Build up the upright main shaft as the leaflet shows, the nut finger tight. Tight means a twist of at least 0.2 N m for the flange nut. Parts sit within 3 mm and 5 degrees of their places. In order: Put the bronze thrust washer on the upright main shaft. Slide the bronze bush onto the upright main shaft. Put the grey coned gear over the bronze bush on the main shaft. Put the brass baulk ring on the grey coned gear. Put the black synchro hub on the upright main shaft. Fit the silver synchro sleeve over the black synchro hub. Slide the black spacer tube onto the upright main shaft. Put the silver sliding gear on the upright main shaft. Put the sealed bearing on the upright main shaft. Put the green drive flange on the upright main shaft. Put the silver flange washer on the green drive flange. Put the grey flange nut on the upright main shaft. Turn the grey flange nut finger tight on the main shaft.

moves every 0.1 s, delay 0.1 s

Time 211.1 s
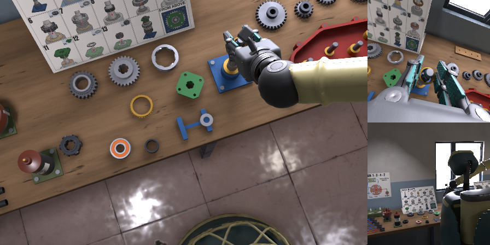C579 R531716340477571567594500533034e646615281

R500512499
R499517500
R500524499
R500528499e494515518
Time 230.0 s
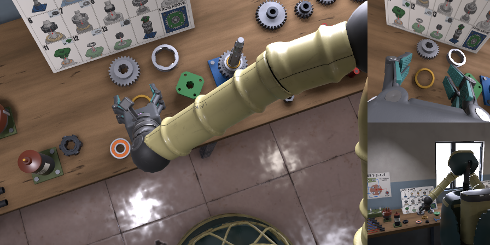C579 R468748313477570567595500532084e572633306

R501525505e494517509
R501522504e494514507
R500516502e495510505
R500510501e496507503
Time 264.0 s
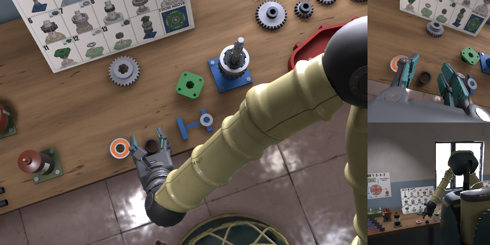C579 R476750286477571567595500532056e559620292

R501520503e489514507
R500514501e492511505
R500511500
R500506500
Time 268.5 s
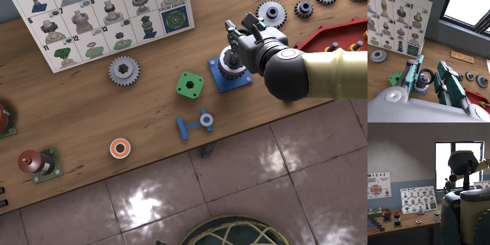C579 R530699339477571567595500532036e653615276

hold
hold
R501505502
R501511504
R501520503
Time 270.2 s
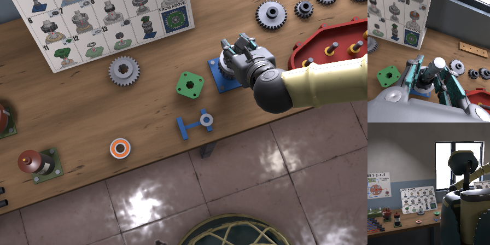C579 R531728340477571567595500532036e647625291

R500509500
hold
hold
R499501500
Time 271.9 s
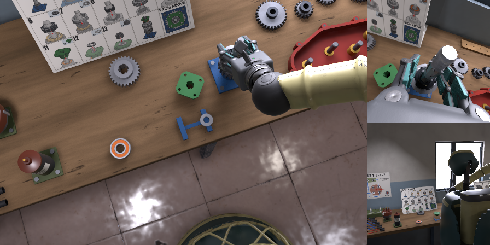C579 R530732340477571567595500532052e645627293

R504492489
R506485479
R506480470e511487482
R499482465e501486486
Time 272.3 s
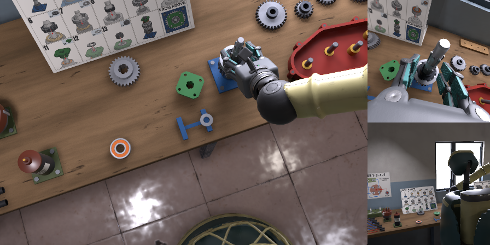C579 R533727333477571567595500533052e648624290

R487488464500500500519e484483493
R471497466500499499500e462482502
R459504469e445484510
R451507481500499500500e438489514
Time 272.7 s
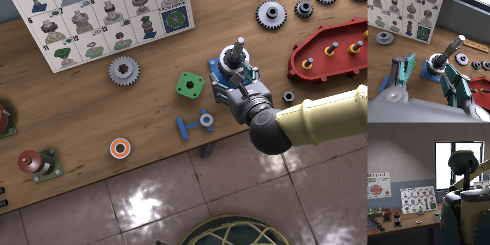C579 R524724318477570567594499533071e641617287

R448508493e439494515
R448509504499498500500e443501515
R448509512e449505515
R449508518500498501500e453509514
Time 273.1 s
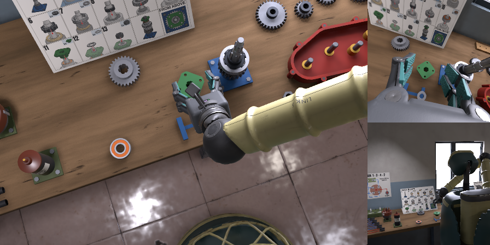C579 R502727316476571566594499535071e614614293

R450508521e456511513
R451507523e459513512
R451508524500498500500e461515511
R452508525e462516510
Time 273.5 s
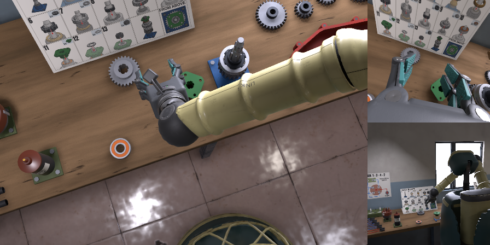C579 R480731325475571566593500536071e594618298

R453508524501498501500e464517509
R459511522e468518509
R468514519e474517508
R482513513e484513507
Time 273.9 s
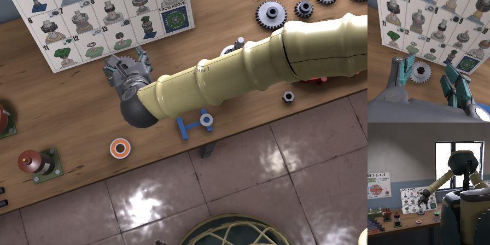C579 R461736334474571565593499538071e577626302

R493511507
R499505503
R500502501500499500500
hold
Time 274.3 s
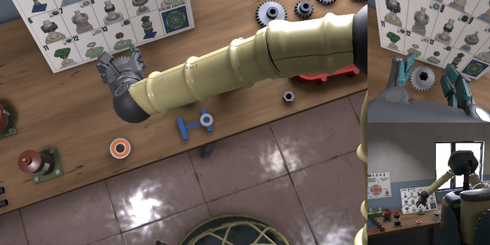C579 R457740337473571565592500538071e572630304

hold
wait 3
R501500500
hold
R500499500
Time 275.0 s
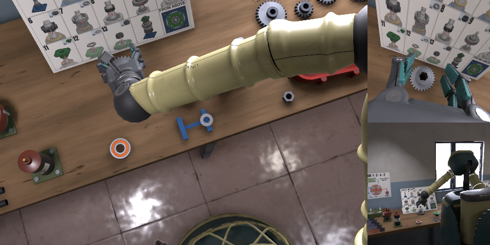C579 R458740337473571565592500539071e572630304

hold
hold
R500503501
R499507502
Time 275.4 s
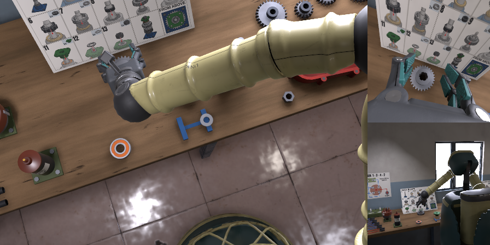C579 R458740337473571565592500539071e572630304

R498515503
R497522504e492516509
R497524505
R498522504
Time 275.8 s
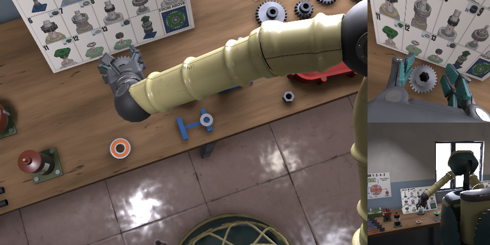C579 R457747339473571565592500539071e570634306

R499516501
R500513500
R500508500
hold
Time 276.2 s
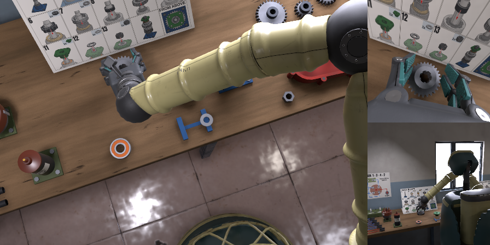C579 R456754340473571565592500538071e567638308

hold
R500499500500500500460
R500500500500500500460
R500500500500500500460
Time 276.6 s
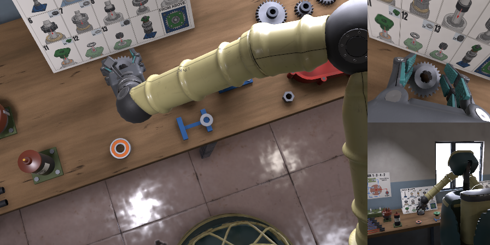C579 R456755340473571565592500538060e566639308

R500500500500500500460
R500500500500500500490
R500500500500500500490
R500500500500500500490
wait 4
R500495500e503500501
R500488500e506495499
R503475500e511485494
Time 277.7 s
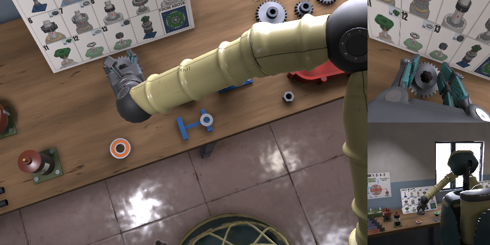C579 R456754340473571565592500538052e567639309

R509464499e518478490
R521457498500501500500e529474489
R531458498
R537460499
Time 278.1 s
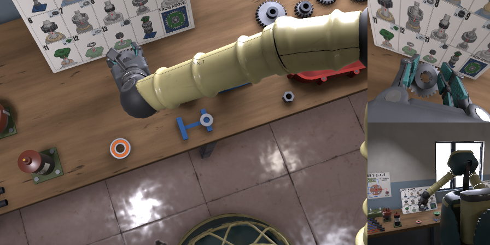C579 R463739339474571565593500538052e575631305

R538462499500501500500e545477487
R538462499501502500500e546480487
R539463500
R539462499500501500500
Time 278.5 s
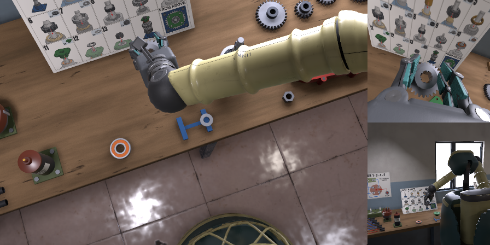C579 R479724339474571566593500537051e594621300

R539462499500501500500e547485481
R539463499500502500500e548489482
R540465500
R541465499
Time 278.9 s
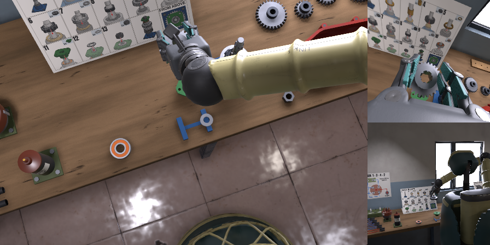C579 R496709339475571566594500535051e615614292

R541466499500501500500e549495477
R543470499500502500500e549501480
R545476499e550505480
R542485499e545508483
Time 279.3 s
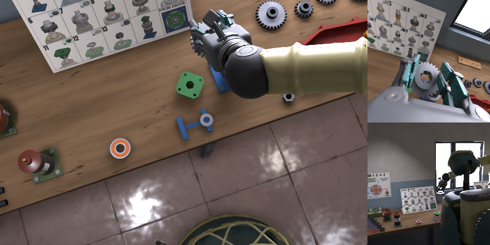C579 R515696339476571566594500534051e637612283

R537494499500501500500e537510487
R525500500e525509492
R515502500
R506500499
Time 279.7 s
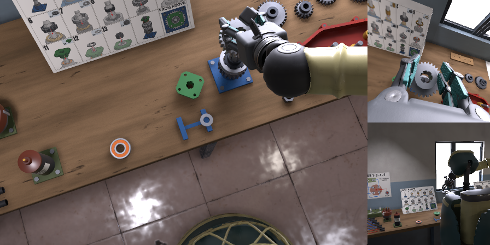C579 R529694339476571566594500533051e654616277

hold
hold
R500498499
R501499500
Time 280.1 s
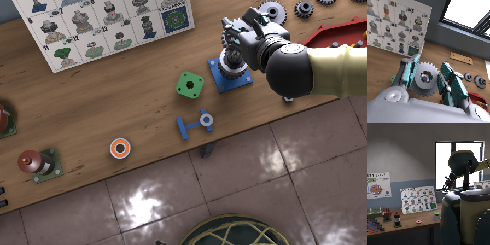C579 R530695339477571567594500533052e656616277

R501503501
R501509502
R501518502
R500526500e494508512
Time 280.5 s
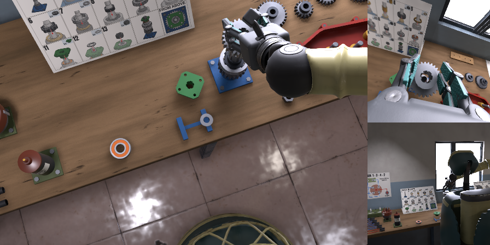C579 R530698340476571567594500533052e655617278

R500530499e493510515
R500528498e493511514
R500522498500500500500
R501516498
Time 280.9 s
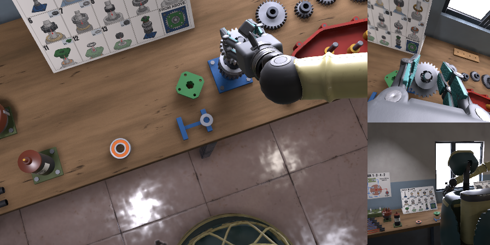C579 R530712340477571567594500533052e653621284

R500511498
R500510498
R500513499
R500516499
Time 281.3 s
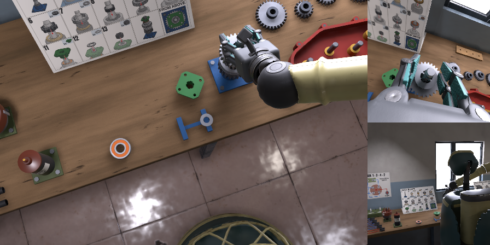C579 R530718340477571567594500533052e651623287

R500513499e497508509
R500507499e498507506
R500501499e499502502
R500500499e499501500
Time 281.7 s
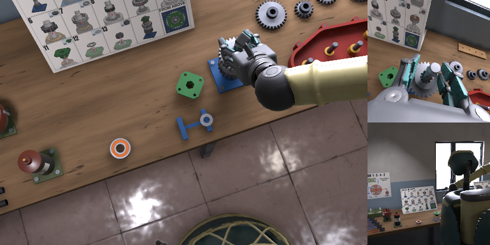C579 R530723340477571567594500533051e650626290

Re499500500
hold
R500498499
hold
hold
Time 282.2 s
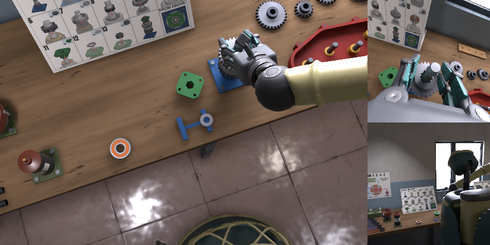C579 R530723340477571567594500533051e650626290

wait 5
R500498499500500500515
R500500499
R500500499
hold
hold
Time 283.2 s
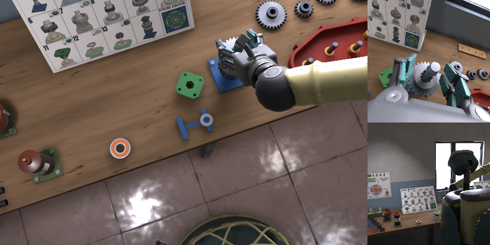C579 R530723340477571567594500533067e650626290

R501499497
R502497493
R505491485
R507483476e512491484
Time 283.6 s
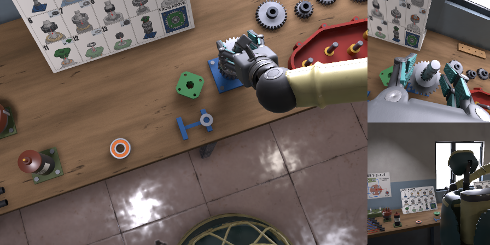C579 R531723339477571567594500533067e650626290

R503481469e507489485
R495486467500500500507e495486489
R481497470e475483499
R466506473e454484510
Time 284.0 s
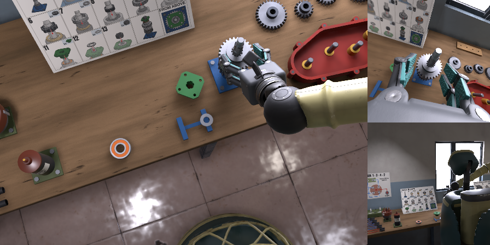C579 R532716327476570567594500533070e653621284

R458512475e440485515
R455514475e436488515
R455514475500500500500e435491513
R455514475e436495511
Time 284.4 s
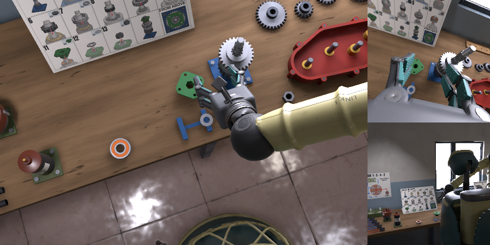C579 R515720315477571567595500533074e629614289

R455514475e437497508
R455514475e437499505
R455514475e438502503
R455513475e440504501
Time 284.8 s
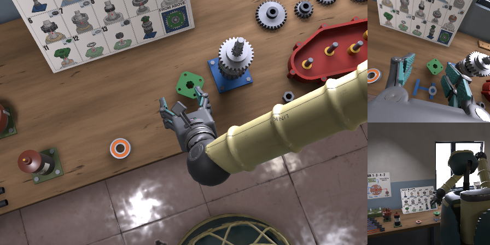C579 R495727304477571567595499532074e600612292

R455514475e441506499
R456514475e442508496
R456514475e444510494
R455513475e446511492
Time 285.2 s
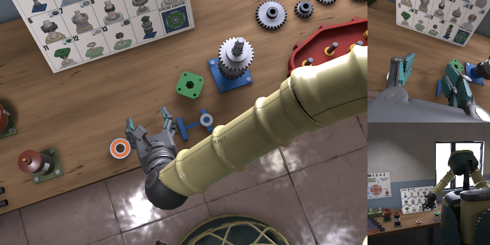C579 R476733293478571567595499532074e573615291

R459515478e451513492
R465518483e457515494
R477518490e470514497
R489515497e483510500
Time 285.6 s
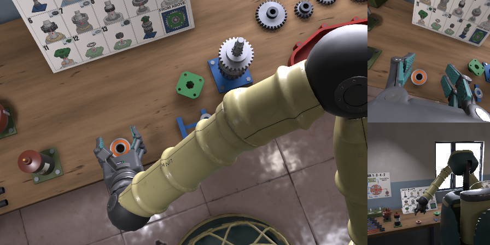C579 R458740283478571567595499532074e551620288

R497509500e494506502
hold
hold
R500500500
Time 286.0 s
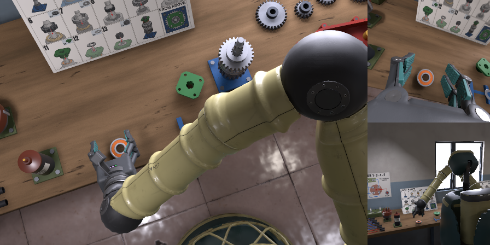C579 R455745282477571567595500533074e546623288

R501504501
R501510503
R501518505
R501524506e490516508
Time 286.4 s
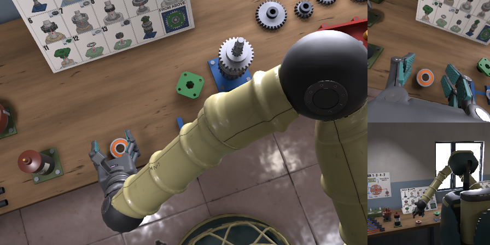C579 R455747283477571567594500533074e545624289

R501524505e490517509
R501521503e491514506
R501515501e493510503
R500510500
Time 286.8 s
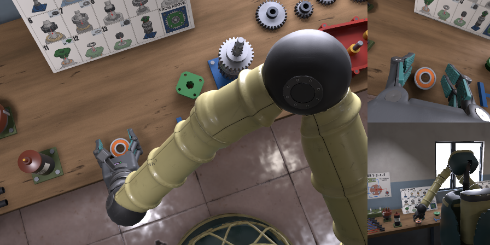C579 R455757285477571567595500533074e541631292

R500505500
hold
R500500500
R500500500500500500460
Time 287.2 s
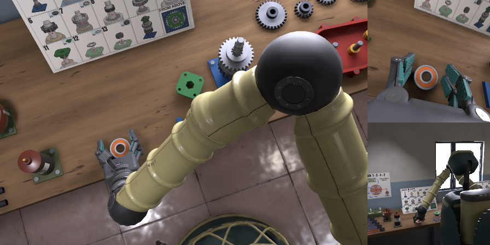C579 R455760285477571567594500533074e539632292

R500500500500500500460
R500500500500500500460
R500500500500500500460
R500500500500500500490
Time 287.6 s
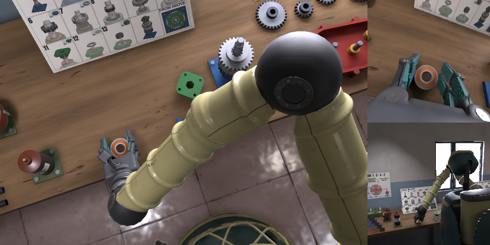C579 R455760285477571567594500533055e539632292

R500500500500500500490
R500500500500500500490
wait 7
R500494500
R501487500
R504477502e516486499
R509468506e526481500
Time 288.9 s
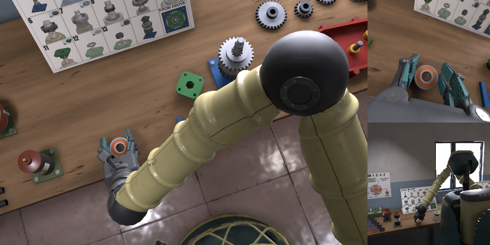C579 R456756285477571567595500533055e541630291

R520466514e538478502
R530469521e548478503
R535471525e553480504
R536472526e555482503
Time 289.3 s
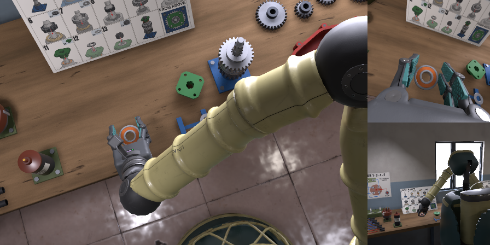C579 R466742292477571567594500533055e557621292

R536472526e556484501
R536472526e556486499
R536472526e557487497
R537473526e557490495
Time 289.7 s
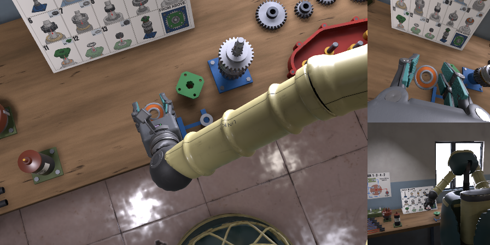C579 R482730304476571567594500533055e582614293

R536472526e558493493
R536472526e558495491
R536472525e557497489
R537472525e556499488
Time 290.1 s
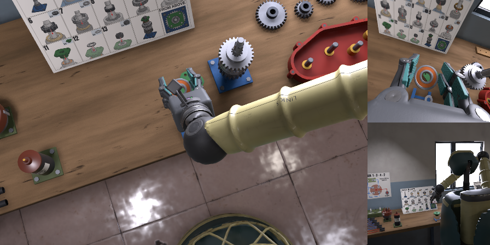C579 R498718316476571567594500533055e608611290

R536472526e554502487
R536472526e552504486
R536473526e550506485
R535474526e547509485
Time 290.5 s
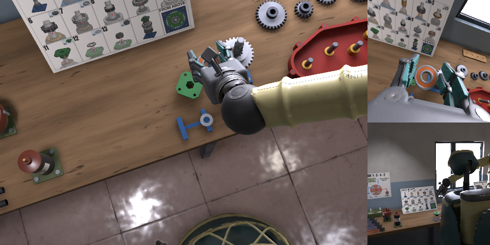C579 R514705327476571567594500533055e633612285

R533481524e541511488
R530489521e533512492
R520497515e521510497
R512502509e511507499
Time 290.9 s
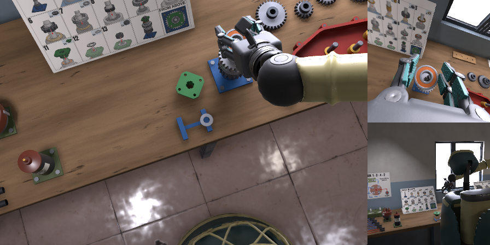C579 R528699338476571567594500533055e652617280

Re504503500
R501500500
hold
hold
hold
